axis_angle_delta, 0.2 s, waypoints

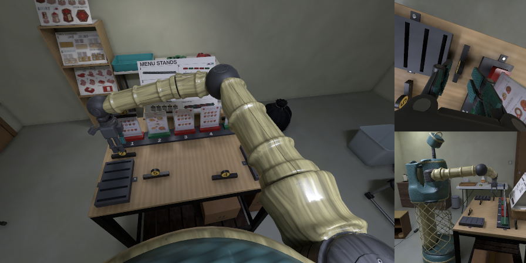R 757 162 63, 0 0 -100, 99 -15 0, 45. Base. Head -19 44. Camera 128 -27 671, 68 -23 -69, -32 -95 0

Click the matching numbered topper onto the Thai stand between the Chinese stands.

position: -0.1 0.0 -0.6; rotation: 0.02 0.03 -1.00 0.5; gripper: 4.2
